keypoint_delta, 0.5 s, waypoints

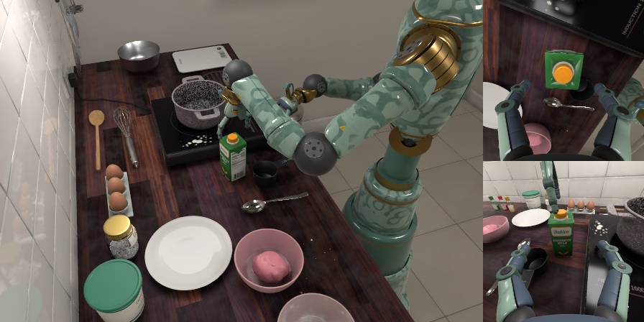R 70 629 852, -80 24 -55, -57 -1 82, 76, tips 0 -44 97, 0 43 97. L -19 614 776, -6 99 11, 84 0 55, 70, tips 0 40 96, 0 -40 97. Camera 773, 0 68 73, 100 0 0

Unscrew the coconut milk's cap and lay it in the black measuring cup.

R482522472495500503499500506i500500500 L489487516513502472521502477t500500500i500500500
